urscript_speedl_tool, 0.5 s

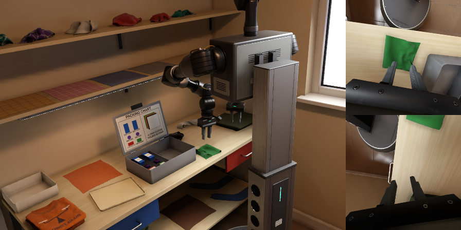R 342 820 1926, 0 100 0, -92 0 39, 35. L 143 857 1798, -6 100 -5, -79 -8 -61, 34. Base. Camera 1746, -3 36 93, 100 7 0

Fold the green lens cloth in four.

speedl(in_tool([-0.015, -0.022, -0.010, 0.00, -0.01, 0.57]), a=5) # right
rq_move(174) # right
speedl(in_tool([-0.003, -0.089, 0.072, 0.00, 0.00, 0.00]), a=5) # left
rq_move(177) # left
set_base([0.000, 0.000, 0.000])
